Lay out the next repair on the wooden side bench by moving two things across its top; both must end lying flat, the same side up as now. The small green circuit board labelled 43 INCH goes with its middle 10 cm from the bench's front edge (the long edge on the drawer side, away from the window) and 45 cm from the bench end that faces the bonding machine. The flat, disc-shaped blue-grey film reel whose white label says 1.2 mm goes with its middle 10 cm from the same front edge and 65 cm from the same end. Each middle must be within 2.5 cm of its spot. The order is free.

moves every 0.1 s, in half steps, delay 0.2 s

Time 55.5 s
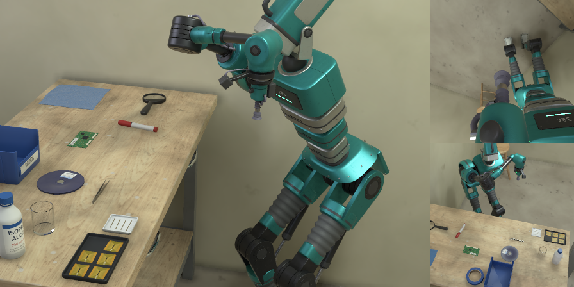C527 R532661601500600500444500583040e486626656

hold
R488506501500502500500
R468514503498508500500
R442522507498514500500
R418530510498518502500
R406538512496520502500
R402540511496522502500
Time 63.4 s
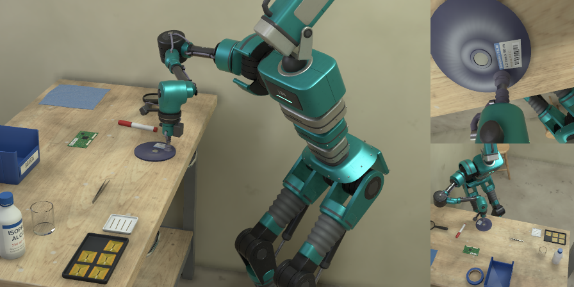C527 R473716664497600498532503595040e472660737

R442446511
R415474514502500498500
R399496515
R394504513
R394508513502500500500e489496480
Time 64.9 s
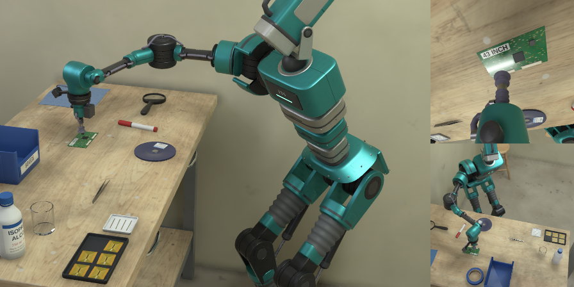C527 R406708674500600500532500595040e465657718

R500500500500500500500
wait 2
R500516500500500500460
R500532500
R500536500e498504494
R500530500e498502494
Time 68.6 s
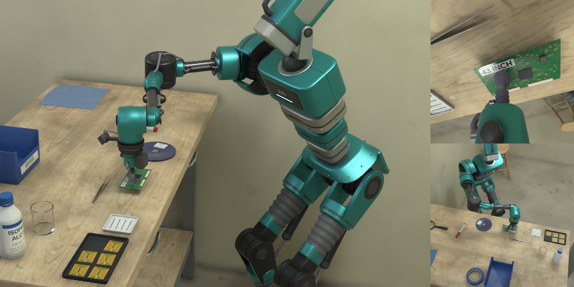C527 R452714607501600501532499595000e466659677

hold
R500504500
R500512500
R500516500
R500518500
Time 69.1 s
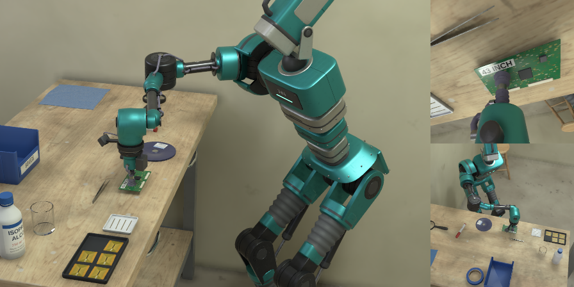C527 R452715607501600501532499595000e466660678

R500514500
hold
hold
R500504502500500500530
Re498494498
hold
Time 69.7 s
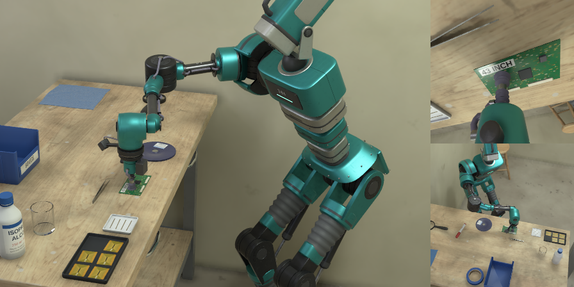C527 R452718607500600501532499595000e467662677

hold
hold
R500500500
R500492500
R500474500
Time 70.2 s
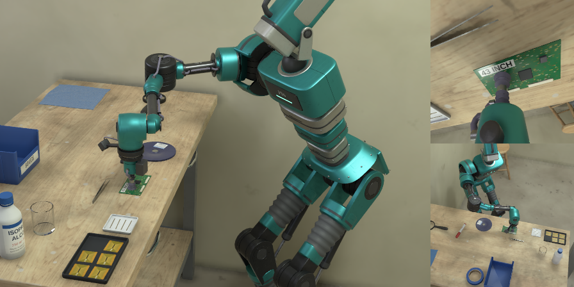C527 R452718607500600501532499595040e466661677

R502450502
R508424508
R519412519
R532414535e494448540
R536430538500500500500e494458548
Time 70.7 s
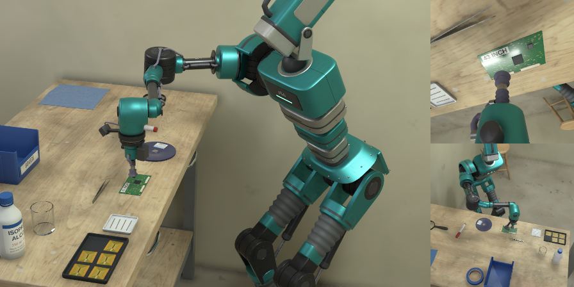C527 R453705608500600500532500595040e466656679

R529450531e496474536
R519474521e497486520
R506488510500500500500
hold
R500500498
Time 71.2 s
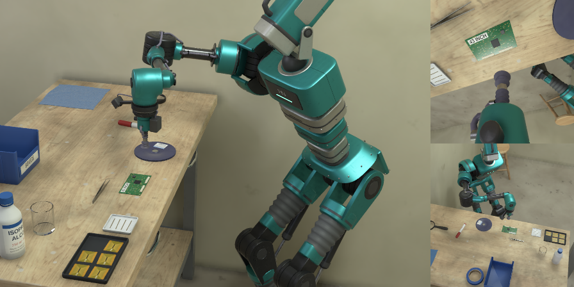C527 R460691616500600500532500595040e465647689

hold
hold
hold
hold
hold
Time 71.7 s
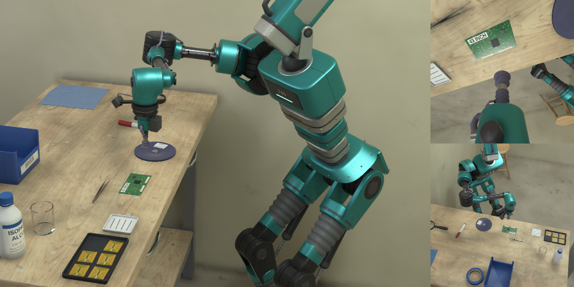C527 R460691616500600500532500595040e465646689

hold
hold
hold
hold
hold
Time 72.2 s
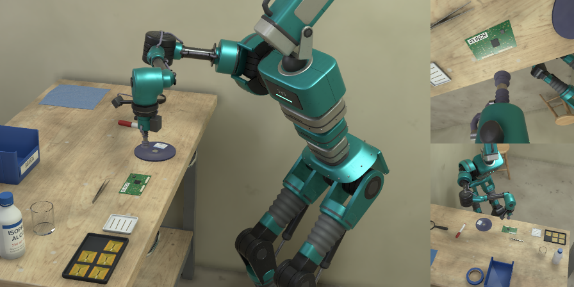C527 R460691616500600500532500595040e465646689

done
